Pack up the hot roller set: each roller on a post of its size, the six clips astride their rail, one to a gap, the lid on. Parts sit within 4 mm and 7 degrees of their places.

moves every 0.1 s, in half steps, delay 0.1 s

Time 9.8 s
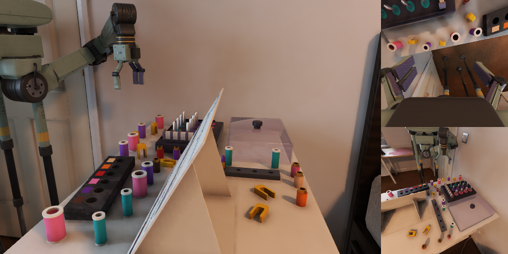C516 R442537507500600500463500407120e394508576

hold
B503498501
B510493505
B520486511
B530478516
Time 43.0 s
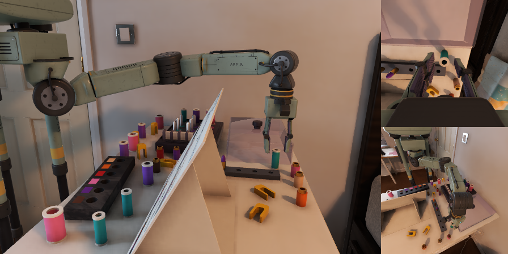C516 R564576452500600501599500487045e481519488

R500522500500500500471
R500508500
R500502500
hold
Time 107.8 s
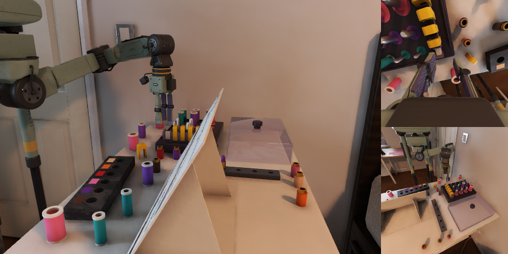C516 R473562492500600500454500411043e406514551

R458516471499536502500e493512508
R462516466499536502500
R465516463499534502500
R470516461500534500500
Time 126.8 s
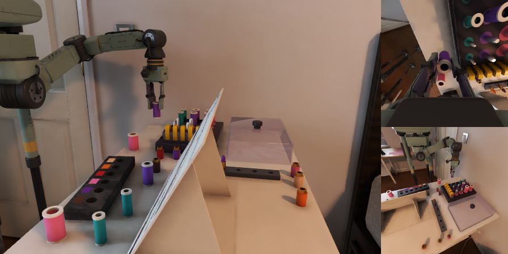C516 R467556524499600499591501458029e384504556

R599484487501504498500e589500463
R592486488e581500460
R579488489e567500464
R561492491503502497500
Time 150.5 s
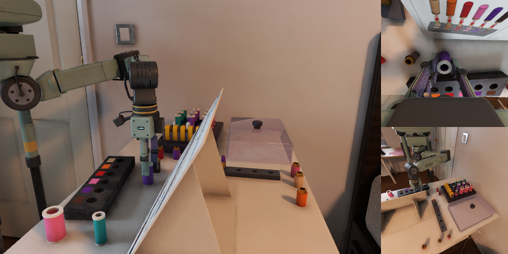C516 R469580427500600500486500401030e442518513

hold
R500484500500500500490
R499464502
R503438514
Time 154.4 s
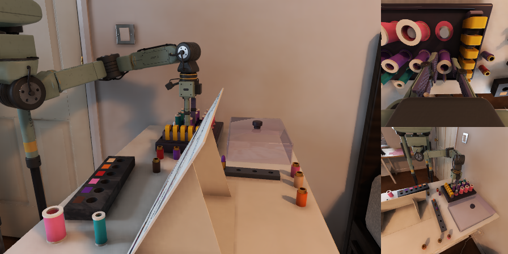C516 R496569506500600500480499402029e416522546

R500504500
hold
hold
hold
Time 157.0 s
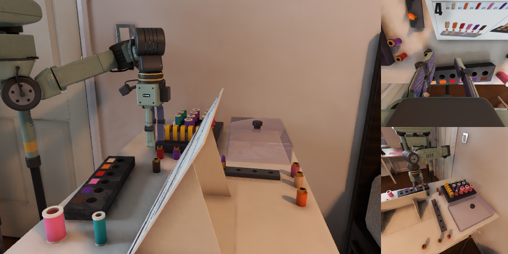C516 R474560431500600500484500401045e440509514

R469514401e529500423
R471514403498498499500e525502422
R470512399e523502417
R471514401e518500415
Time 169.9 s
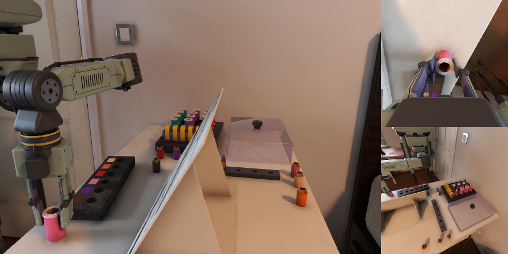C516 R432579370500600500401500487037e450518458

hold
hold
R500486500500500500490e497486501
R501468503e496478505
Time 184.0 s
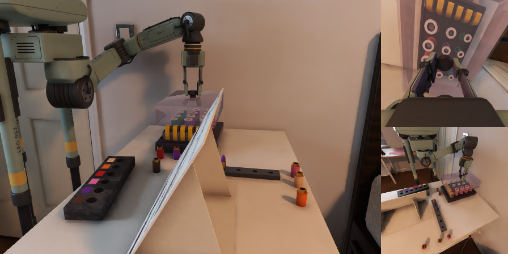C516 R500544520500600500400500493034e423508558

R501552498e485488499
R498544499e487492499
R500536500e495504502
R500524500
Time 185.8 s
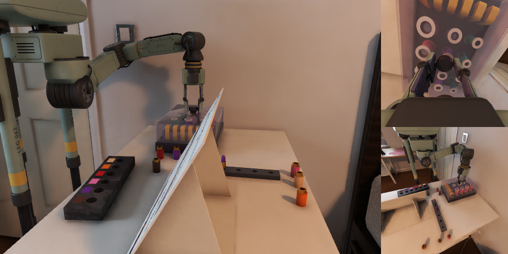C516 R501559520500600500400500493043e421511559

hold
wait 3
R500484500500500500535
R500466500
R500442500e502468490
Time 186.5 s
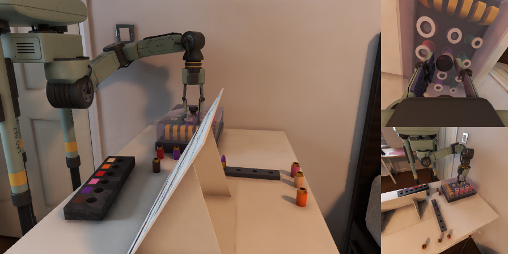C516 R501558520500600500400500493046e421511559

R500418500e504456484
R500406500e507456481
R500406500e510458480
R500420500e512472485
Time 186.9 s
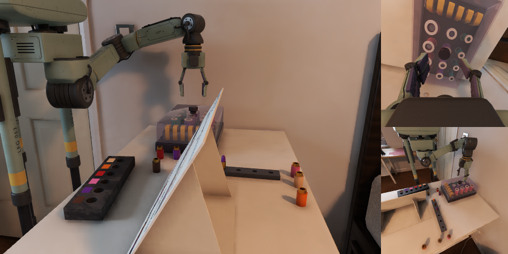C516 R501542520500600500400500493075e421503556

R500438500e517486489
R500460500e517498496
R500476500e513504499
hold
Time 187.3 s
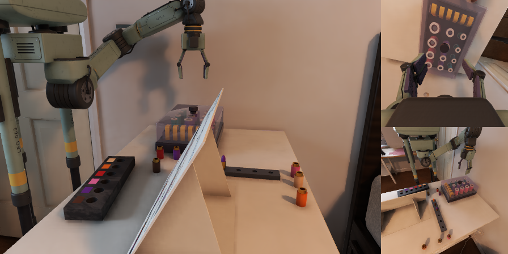C516 R501527520500600500400500493080e424499554

hold
hold
hold
hold
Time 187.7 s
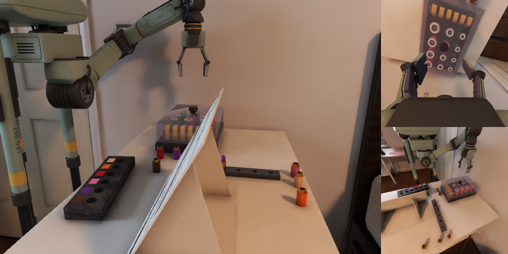C516 R501526520500600500400500493080e425499554

hold
hold
hold
hold
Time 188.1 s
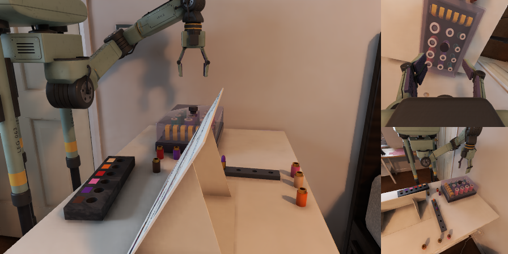C516 R501526520500600500400500493080e425499554

hold
hold
hold
hold
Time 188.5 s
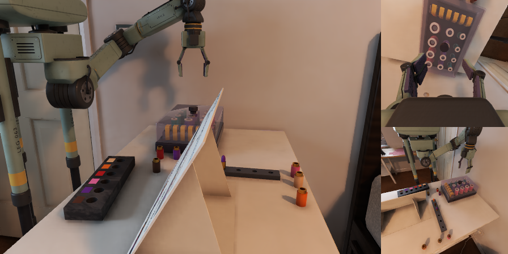C516 R501526520500600500400500493080e425499554

done
